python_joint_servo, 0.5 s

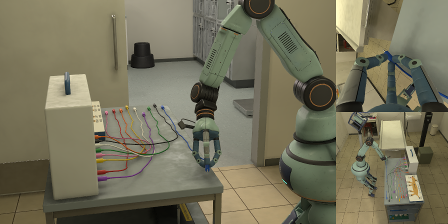R joints -5 22 128 73 48 35, 359 211 52, 0 72 -70, -7 -70 -71, 10, tips 0 -19 147, 9 4 146, -9 3 146. Torso joints 272. Base. Camera 446 1472 621, 3 -95 -30, -100 -2 -1
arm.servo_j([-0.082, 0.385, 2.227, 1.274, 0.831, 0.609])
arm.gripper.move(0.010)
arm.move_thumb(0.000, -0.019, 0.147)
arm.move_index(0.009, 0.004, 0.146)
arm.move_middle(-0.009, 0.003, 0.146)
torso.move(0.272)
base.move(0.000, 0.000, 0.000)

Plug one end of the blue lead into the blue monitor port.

arm.servo_j([-0.071, 0.396, 2.203, 1.306, 0.833, 0.648])
arm.gripper.move(0.000)
arm.move_index(0.001, 0.004, 0.143)
arm.move_middle(-0.001, 0.002, 0.143)
